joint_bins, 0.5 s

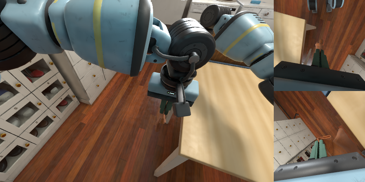R joints 120 23 -65 48 80 -75 71, 772 -201 874, 38 32 -87, -65 -57 -50, 3. L joints 145 0 -97 94 -71 81 73, 423 -82 872, 0 -1 -100, 31 95 -1, 3. Torso joints 273. Base. Camera 233 2 1172, 67 1 -75, 2 -100 0

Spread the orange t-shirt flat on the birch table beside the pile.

128 128 128 128 128 128 128 1 128 128 128 128 128 128 128 4 128 119 99 128
